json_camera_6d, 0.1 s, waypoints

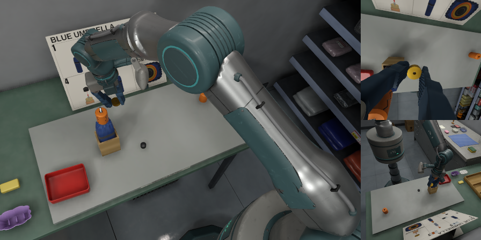R -200 -67 937, 9 45 89, 96 -27 4, 27. Base. Camera 1015, 12 -51 -85
{"arm": {"position": [-0.200, -0.067, 0.937], "rotation": [-0.253, -0.852, 0.459, 0.963, -0.267, 0.036], "gripper": 0.027}, "base": [0.000, 0.000, 0.000]}

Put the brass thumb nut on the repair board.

{"arm": {"position": [-0.194, -0.037, 1.031], "rotation": [0.138, -0.842, 0.522, 0.985, 0.061, -0.162], "gripper": 0.001}, "base": [0.001, 0.000, 0.000]}
